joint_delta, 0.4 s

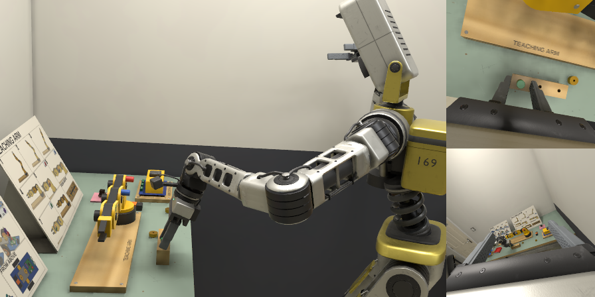R joints 41 63 47 128 -68 89 36, 271 -296 526, 76 64 -7, 59 -74 -31, 110. L joints 48 67 -55 101 55 -78 -118, 482 406 59, 32 19 -93, 51 -86 0, 40. Torso joints 391. Base. Camera -104 1375 582, 41 -88 -24, -90 -43 7

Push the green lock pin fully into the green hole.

L500500500500500500500460 B500500500
